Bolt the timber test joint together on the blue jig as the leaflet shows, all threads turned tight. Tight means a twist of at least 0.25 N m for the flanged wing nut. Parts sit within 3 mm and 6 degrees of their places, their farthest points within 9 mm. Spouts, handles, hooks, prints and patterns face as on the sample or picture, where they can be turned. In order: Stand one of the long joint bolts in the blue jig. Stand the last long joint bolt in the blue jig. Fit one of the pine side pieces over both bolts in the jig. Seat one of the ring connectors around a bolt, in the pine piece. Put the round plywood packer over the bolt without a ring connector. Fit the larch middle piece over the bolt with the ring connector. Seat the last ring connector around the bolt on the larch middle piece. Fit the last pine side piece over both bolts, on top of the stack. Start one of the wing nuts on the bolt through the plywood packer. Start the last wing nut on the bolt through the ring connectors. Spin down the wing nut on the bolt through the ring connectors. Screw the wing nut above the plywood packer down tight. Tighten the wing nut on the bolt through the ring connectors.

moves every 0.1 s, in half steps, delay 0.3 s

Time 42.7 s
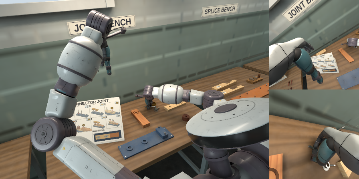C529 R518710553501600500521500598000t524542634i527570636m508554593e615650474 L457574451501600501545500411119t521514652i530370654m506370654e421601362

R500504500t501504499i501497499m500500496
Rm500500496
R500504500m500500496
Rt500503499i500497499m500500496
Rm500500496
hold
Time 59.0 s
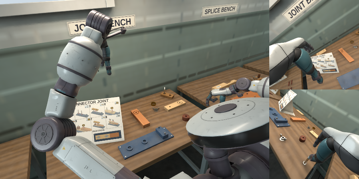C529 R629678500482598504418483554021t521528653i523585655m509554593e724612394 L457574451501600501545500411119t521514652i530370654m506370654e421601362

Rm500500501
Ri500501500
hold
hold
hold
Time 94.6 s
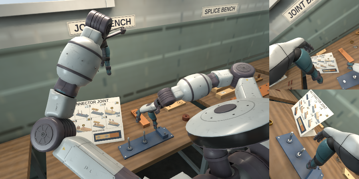C529 R510674459498600502420497560104t521499653i534623655m509624654e643604465 L457574451501600501545500411119t521514652i530370654m506370654e421601362

R565514594498514499500i500495500m500495500e558522483
R566514593498512499500t500504500i499500500m500499500e555524483
R567514596500512500500t500507500i500498500m500497500e549526484
R567514596501512498500t500500501i500498500e544520484
R566514593501512498500t500498500e538518485
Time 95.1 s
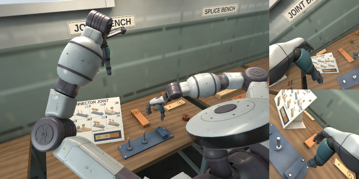C529 R526678484498600501427498568084t521506653i534611655m509612654e661610461 L457574451501600501545500411119t521514652i530370654m506370654e421601362

R564512593500512500500e534520487
R566514593500514500500e531518487
R566514593501512498500e523518491
R565512594501512498500e520512491
R565514594500512500500e516512493
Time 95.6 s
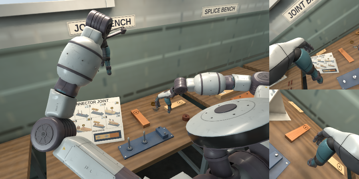C529 R543681508498600500434499575082t521507653i534610655m509610654e672616457 L457574451501600501545500411119t521514652i530370654m506370654e421601362

R565514594500512500500e511514496
R566514593501512498500e507510498
R565516591501512498500
R562526589501512498500
R557538579501512498500
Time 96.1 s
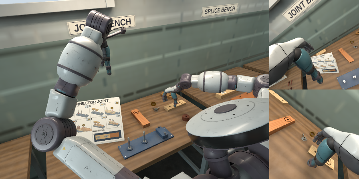C529 R560685532499600500443499582082t521507653i534610655m509610654e677620455 L457574451501600501545500411119t521514652i530370654m506370654e421601362

R538546554501510498500e492512506
R520544529501508498500
R505526509
R502510501
R498500499502500501500
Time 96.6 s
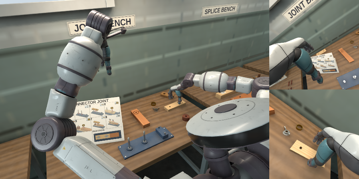C529 R574693551500600499451500587082t521507653i534610655m509610654e676624456 L457574451501600500545500411119t521514652i530370654m506370654e421601362

hold
R500500500
R500502500t500502500i500498500m500498500
R500518497t500505500i500495500m500495500
R501536493t500501500i500499500m500500501
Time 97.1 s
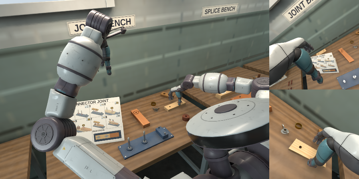C529 R574696551500600500452500588082t521507653i534610655m509610654e675624457 L457574451501600501545500411119t521514652i530370654m506370654e421601362

R502546494t500505500i500498500m500498500
R500542497t500501500i500499500
R498526499t500503500i500498500
Rt500508500i500495500m500495500
R500500500t500501500i500499500m500499500
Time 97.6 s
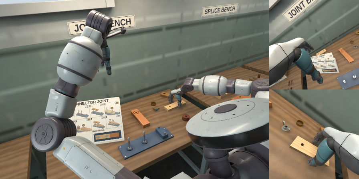C529 R574703550500600500452500588075t521511653i533606655m509607655e676627457 L457574451501600501545500411119t521514652i530370654m506370654e421601362

Rt500498500m500499500
Rt499500500i500498500m500499500
Rt500504500i500495500m500495500
hold
Rt500504500i500495500m500495500
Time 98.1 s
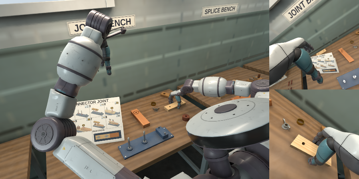C529 R574705551500600500452500588070t521513653i533604655m509604654e675628457 L457574451501600501545500411119t521514652i530370654m506370654e421601362

Rt500504500i500495500m500495500
Ri500495500m500495500
Rt500499500i500495500m500495500
Ri501500500m500499500
Rt501509499i500497499m500497499
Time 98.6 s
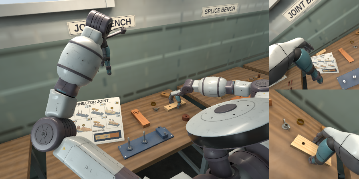C529 R574705551500600500452500588057t521519653i533596655m509597654e675628457 L457574451501600501545500411119t521514652i530370654m506370654e421601362

Rt502520497i499493499m500494498
Rt502527495i499488498m500490497
Rt501524496
Rt501525496i499486498m499487497
hold
hold
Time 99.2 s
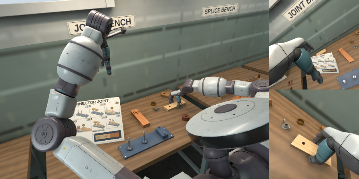C529 R574705551500600500452500588052t522521653i534594654m509594654e675628457 L457574451501600501545500411119t521514652i530370654m506370654e421601362

R498478496t502525495
R492458488e500476497
R472442467e502468494
R454442442
R438452424
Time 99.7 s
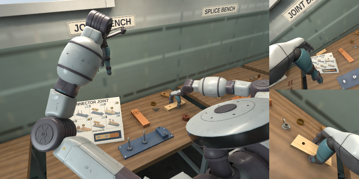C529 R574704550500600500452500588052t521521653i534594654m509594654e675628457 L457574451501600500545500411119t521514652i530370654m506370654e421601362

R433466417
R430474415498500499500e482476506
R433476414
R431476413
R433476412e470478512
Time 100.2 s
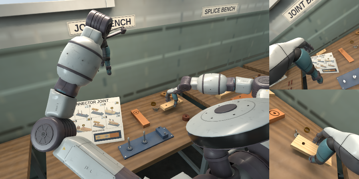C529 R562691536500600501452499588052t521521653i534594654m509594654e675622456 L457574451501600500545500411119t521514652i530370654m506370654e421601362

R431476413e463474514
R431476413500502500500e460472514
R431478413e453476516
R431476413e448474517
R431476413e443468516
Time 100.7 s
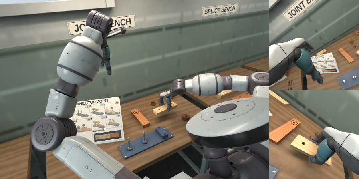C529 R545685513500600500452500588052t521521653i534594654m509594654e669616459 L457574451501600500545500411119t521514652i530370654m506370654e421601362

R431476413
R431476413
R431476413e430466513
R431478413
R431476413
